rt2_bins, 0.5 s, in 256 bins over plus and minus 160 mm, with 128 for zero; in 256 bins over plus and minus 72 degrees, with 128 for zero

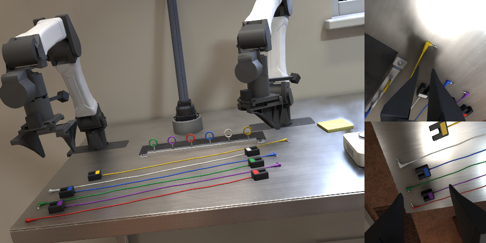R 401 -292 118, 1 4 -100, -3 100 4, 75. L 230 258 57, 4 -2 -100, 91 42 3, 21. Camera 1329 103 419, -96 -9 -28, -5 99 -15

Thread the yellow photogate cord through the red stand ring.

0 128 128 128 128 128 128 0 117 127 114 129 129 114 185
